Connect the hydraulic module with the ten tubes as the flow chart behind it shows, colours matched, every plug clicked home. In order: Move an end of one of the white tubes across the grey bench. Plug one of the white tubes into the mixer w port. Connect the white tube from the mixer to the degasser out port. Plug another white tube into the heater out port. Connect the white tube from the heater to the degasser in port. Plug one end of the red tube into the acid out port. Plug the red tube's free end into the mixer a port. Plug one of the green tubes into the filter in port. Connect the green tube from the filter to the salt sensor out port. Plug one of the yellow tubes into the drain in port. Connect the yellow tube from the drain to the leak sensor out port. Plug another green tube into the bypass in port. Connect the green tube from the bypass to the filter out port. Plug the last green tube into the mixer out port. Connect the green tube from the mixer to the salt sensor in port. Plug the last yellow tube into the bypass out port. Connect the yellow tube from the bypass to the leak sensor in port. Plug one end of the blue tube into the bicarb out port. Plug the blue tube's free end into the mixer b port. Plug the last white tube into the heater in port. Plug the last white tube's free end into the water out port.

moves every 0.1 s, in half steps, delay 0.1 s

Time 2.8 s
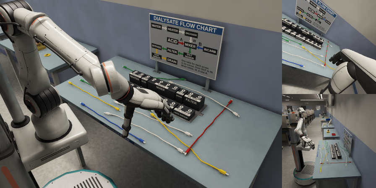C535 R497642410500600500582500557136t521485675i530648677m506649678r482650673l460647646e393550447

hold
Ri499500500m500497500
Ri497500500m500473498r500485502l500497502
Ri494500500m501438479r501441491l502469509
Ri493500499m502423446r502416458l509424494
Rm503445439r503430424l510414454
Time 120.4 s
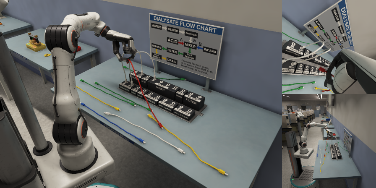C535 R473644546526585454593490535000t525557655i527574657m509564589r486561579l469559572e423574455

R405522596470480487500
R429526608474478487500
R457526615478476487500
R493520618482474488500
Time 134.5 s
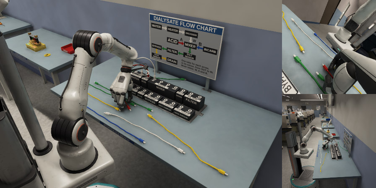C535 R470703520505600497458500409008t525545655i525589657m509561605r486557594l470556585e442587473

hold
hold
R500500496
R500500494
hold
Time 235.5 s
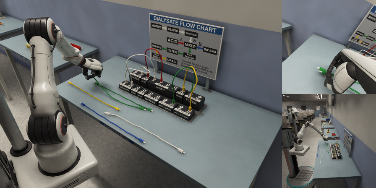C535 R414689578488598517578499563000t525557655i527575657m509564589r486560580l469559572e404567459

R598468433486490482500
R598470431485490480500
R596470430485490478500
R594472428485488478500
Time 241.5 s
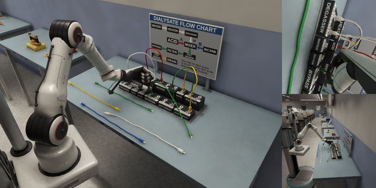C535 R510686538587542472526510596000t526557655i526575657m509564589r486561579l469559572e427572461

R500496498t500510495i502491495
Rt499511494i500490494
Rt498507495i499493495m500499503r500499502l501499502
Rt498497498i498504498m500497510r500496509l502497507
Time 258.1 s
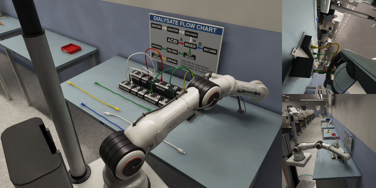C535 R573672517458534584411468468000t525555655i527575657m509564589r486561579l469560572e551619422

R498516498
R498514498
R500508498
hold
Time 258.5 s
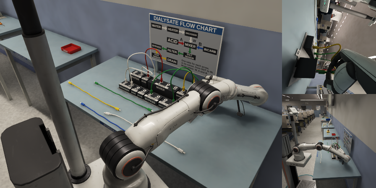C535 R573675517457532584412466468000t525555655i527575657m509564589r486561579l469560572e552622422

R498502498
hold
hold
R498506498
R498514498
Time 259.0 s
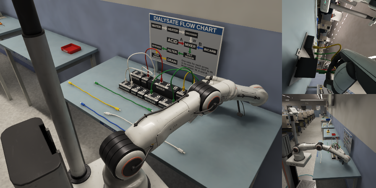C535 R573676517457532584411466468000t525555655i527575657m509564589r486561579l469560572e552623422

R498518498
R498520498
R496520498
R496524498
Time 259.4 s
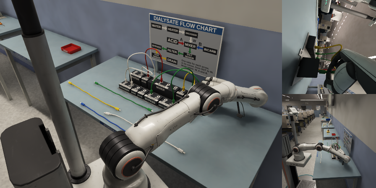C535 R573677517457532585411466469000t525555654i527575657m509564589r486561579l469560572e552624423

R496528498
R496532498
R496536496
R496532498
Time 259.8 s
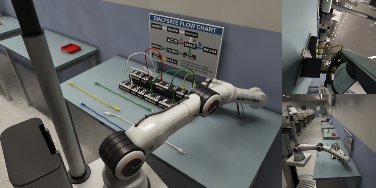C535 R574679517458532585411466469000t524556654i527576657m509564589r486561579l469560572e552626423

R494532498
hold
hold
R494508498
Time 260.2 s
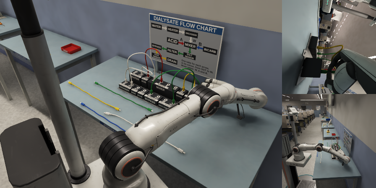C535 R574680517458533585411466469000t523556654i527576656m509564589r486561579l469560572e552627423

R494490498
R494490498
hold
hold
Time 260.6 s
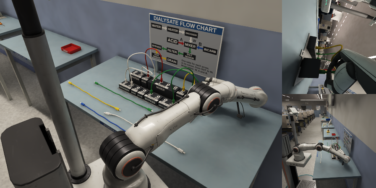C535 R573678517458533584411466469000t524556654i527575657m509564589r486561579l469560572e552624422

hold
Rt503516492i503484490m500500501r500500501l500500501
Rt502506496i501494495m500498507r500500504l500500503
Rt501494500i499508499m500498512r500497510l501497506
R498496498500500500500t501490501i499513500m499499514r500498508l501497507
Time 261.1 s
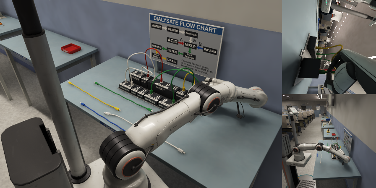C535 R573678517457533584411466468000t524555654i526575656m509563591r486561581l468560573e552624422

R498496498t501489502i498514501
Rt500492501i498511501m500499504r500500503
Rt500497500m500500502r500500503l500500502
Rt500501500r500500503l501500502
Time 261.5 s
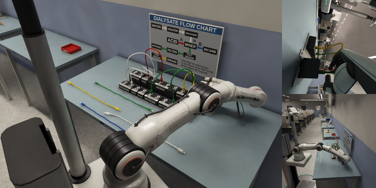C535 R573678517457533584412466468010t524545655i525590656m509562604r486559589l469557580e552624423

Rt500501500r500500502l501500502
Ri500499500r500499502l501500502
Rl500500502
Ri500498500l500499502
Ri500498500r500499501
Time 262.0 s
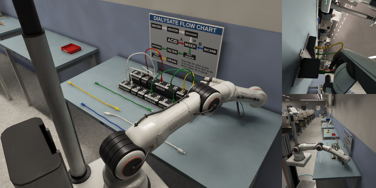C535 R573678517457533584412466468011t524545655i524591657m509562605r486558593l469556584e552624423

R502498494i500497500l501499501
R506494482
R515488466i500498500
R523480453i500498500
R527468459504500494500
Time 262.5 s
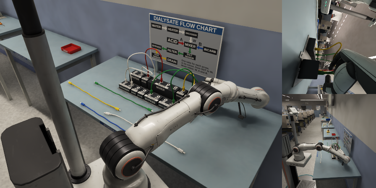C535 R575677514457533584411466469009t524545655i525589657m509562605r486557594l470555585e553622421

R524452491511498478500
R526434507517494462500
R532412493521490453500
R529400477523486449500
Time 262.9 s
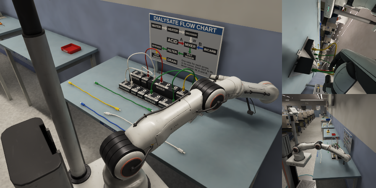C535 R581667510461532586408482465009t524545655i525588657m509562605r486557594l470555585e553616418

R506394482525482449500i500500499
R476400499523476451500
R450404511521470453500
R431412520521464455500
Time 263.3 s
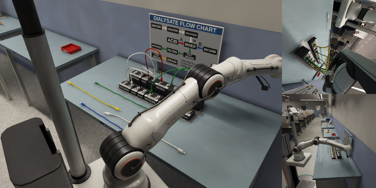C535 R583646507462530587415525454009t524545655i525588656m509562605r486557594l470555585e547598414

R417424528521462459500
R409438532519460458500
R401452535519458460500
R397464537519456460500
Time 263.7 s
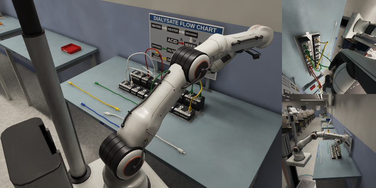C535 R566629513449532580443557441009t524545655i525588656m509562605r486557594l470555585e533583416

R397478539519458462500
R399488539519458462500
R399500543519456462500
R409508540517462466500
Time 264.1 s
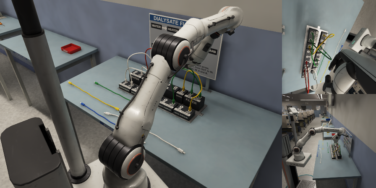C535 R543625521435538566484578439009t524545655i525588656m509562605r486557594l470555585e519574419

R427510530513470472500
R456506517508482482500
R482502506
hold
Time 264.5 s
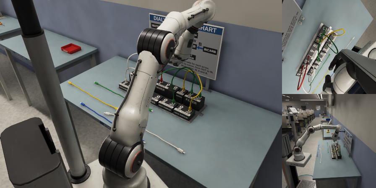C535 R527627528429546554514584447009t524545655i525588656m509562605r486557594l470555585e509570420

R500498496500500500500
hold
hold
R500498496 B497502500
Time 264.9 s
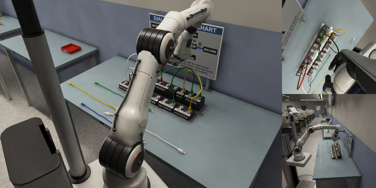C535 R526627528429546553515584448009t524545655i525588656m509562605r486557594l470555585e509570420

B488509500
B476518500
B465526500
B459531501
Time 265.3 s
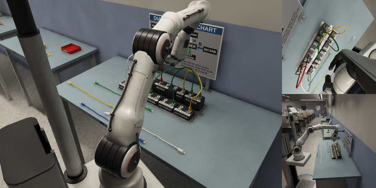C535 R521628528429546553515584448009t524545655i525588656m509562605r486557594l470555585e502570420

B458531501
B463528501
B474520500
B486510500
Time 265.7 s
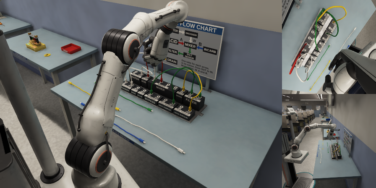C535 R497627529429546553515584448009t524545655i525588656m509562605r486557594l470555585e480570421

hold
hold
hold
hold
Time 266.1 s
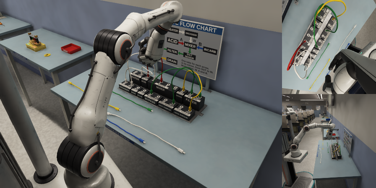C535 R494627529429546553515584448009t524545655i525588656m509562605r486557594l470555585e476570421

hold
hold
hold
R496500498500498498500
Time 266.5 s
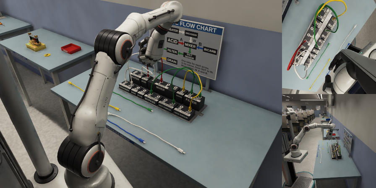C535 R494628529429546553515584448009t524545655i525588656m509562605r486557594l470555585e476570421

R480510507504490492500
R457522521510480484500
R429538536515470474500
R411550546519460464500
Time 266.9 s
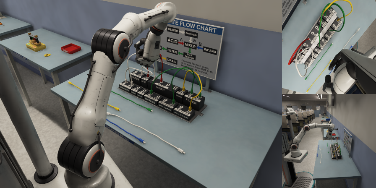C535 R487632533427550548528584454009t524545655i525588656m509562605r486557594l470555585e474569422

R399558551521456461500
R401556549521456461500
R401556549521456461500
R401556549523456461500
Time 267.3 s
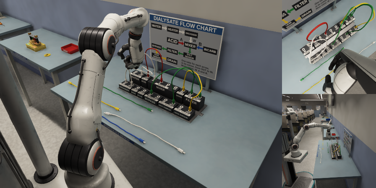C535 R467645543430564531562577482009t524545655i525588656m509562605r486557594l470555585e463568425

R403558551525456461500
R405560554525458463500
R411560556523458463500
R412564560523456463500
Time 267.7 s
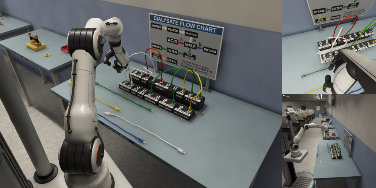C535 R447659555441578520581556518009t524545655i525588656m509562605r486557594l470555585e452570429

R418568564525456463500
R422572566525456465500
R426580568525456465500
R432584566525458467500
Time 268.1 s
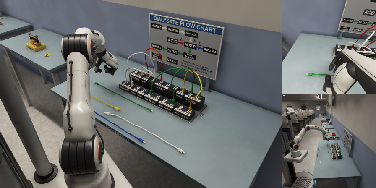C535 R430675569458589516580528553009t524545655i525588656m509562605r486557594l470555585e442577437

R443582555523462473500
R457572541519472480500
R475556523512484488500
R490540508
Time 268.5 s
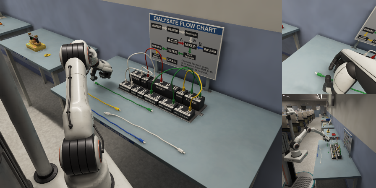C535 R420693580471594518566506575009t524545655i525588656m509562605r486557594l470555585e435589446

R498520502504500498500
hold
R500498498502500500500
hold
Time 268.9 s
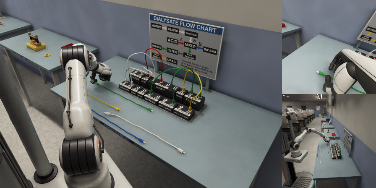C535 R419697581473594519566504575009t524545655i525588656m509562605r486557594l470555585e434592448

hold
R502498498
hold
R502498498
R504498498
hold
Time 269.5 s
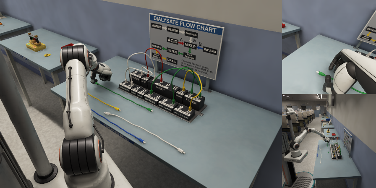C535 R419697581472594520566503575009t524545655i525588656m509562605r486557594l470555585e434592448

hold
hold
R500508498
R498520498
R498530498
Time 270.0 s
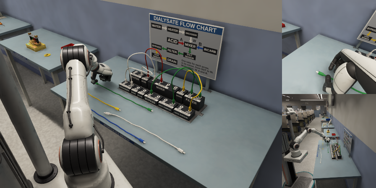C535 R420699581472594520566504575009t524545655i525588656m509562605r486557594l470555585e435592449

R500530500
R500526498
R500520498
R500512498
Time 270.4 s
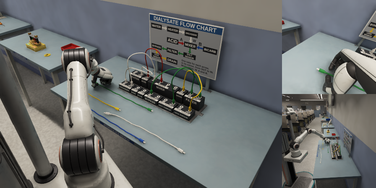C535 R420705581472594520565504575009t524545655i525588656m509562605r486557594l470555585e434596450

R502508498
R500502498
Ri500500501
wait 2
R498502496t500505500i500496501
R496504496
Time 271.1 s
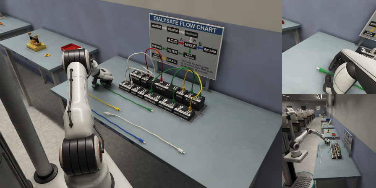C535 R420707582472594520566503575009t524545654i525588656m509562605r486557594l470555585e434597451

Ri500496500
R498504496500500502500t500503500i500496500
Ri500496500
Rt500502500i500496501
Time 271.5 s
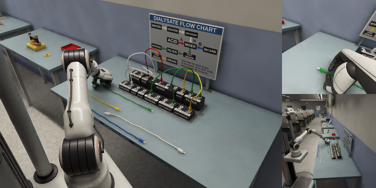C535 R419707582472594520566503575002t524550654i525584656m509562605r486557594l470555585e434597451

Rt500503500i500496501
Rt500503500i501496500
Rt500504500i501495500
Rt500504500i501495500
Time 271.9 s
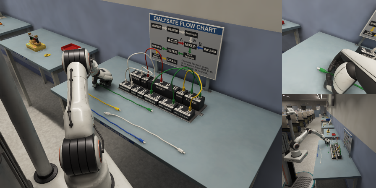C535 R419707582472594520566503575000t525553654i526579656m509562605r486557594l470555585e434597451

R500496496
R500486496t499500500i500498500
R500472498t500507496i501493496m500500498r500500498l500501498
R500458498t501513493i502487492m500500495r500500496l501500496
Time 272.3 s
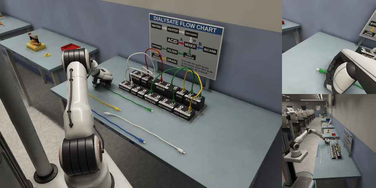C535 R419706581472594520566504575000t525554656i527577658m509562605r486557594l470555585e434596451

R500452498t501510495i501491495r500500496l501501496
R500458498m500500495r500500496l501501496
R498474498m500500496r500500496l501501496
Rm500500496r500500496
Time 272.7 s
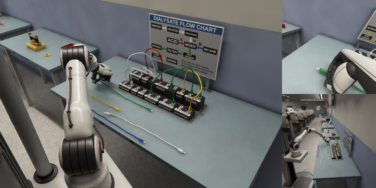C535 R419697581472594520566504575000t525555654i526575656m509562600r486557590l470556580e434592448

Rm500500496r500501496l500501497
Rm500500496r500501496l500501497
Rm500500496r499501496l500501497
R504496496500500498500m500500496r499501496l500501497
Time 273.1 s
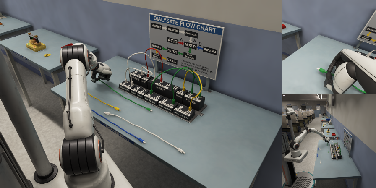C535 R419696581472594520566504575000t525555654i526575656m509562595r486557584l470558576e434592448

R514486486498498494500m500501496
R527472473496496490500r500502498l500501498
R543456459494492484500m500502498l500501499
R557446447493490478500i502491495m500501499r500502499
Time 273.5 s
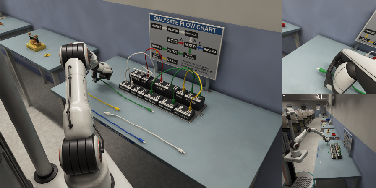C535 R422694579475595518565502576000t525555654i526575656m509563590r486558581l469559573e435588446

R570438436489488474500r499502499
R578438430487486472500t501511494i502490494
R582440426487484470500t501513494i502488493
R582442426487484468500t501515493i502486492
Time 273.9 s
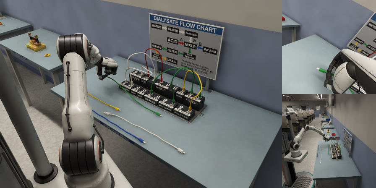C535 R438682565492599511557496582000t525555654i527575656m509564589r486561580l469560572e439576436

R584444426487484468500t502516492i503485491
R586448424487484468500t502518490i503483489
R592452426489484468500i500482489
R594454430489484468500
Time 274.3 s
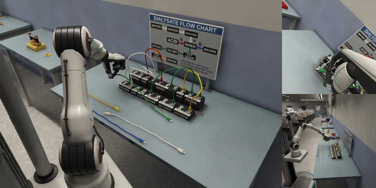C535 R457670549515599503545490589000t526556655i528575657m509564589r485561580l469560572e444565422

R598456439487484466500
R603456447487484464500
R607458457489484464500
R611458465489484464500
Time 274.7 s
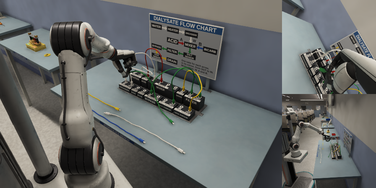C535 R479660536538592499531488594000t525556655i526575656m509564589r485561580l469560572e448558410

R613456475489484464500
R612456483491486462500
R614456491491486460500
R610456501491484460500
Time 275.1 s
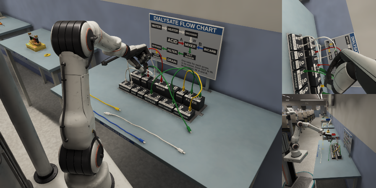C535 R505650530562579499516489598000t525556655i526575656m509564589r485561580l469560572e451556405

R612456513491482458500
R611462523491482456500
R609478535493484456500
R599500543493486458500
